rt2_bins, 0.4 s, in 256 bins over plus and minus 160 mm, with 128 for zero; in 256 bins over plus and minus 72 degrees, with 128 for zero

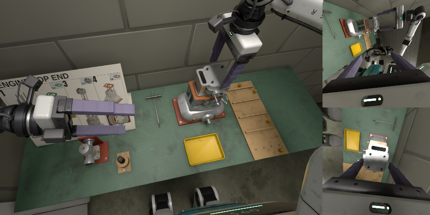R 523 -109 277, 0 -1 -100, 100 8 0, 97. L 360 201 334, 0 -94 -34, 1 -34 94, 110. Base. Camera 204 136 708, 44 -7 -90, -14 -99 1

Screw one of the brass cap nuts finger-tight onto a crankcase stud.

0 144 89 152 128 128 154 62 128 128 128 128 128 128 35 128 128 128
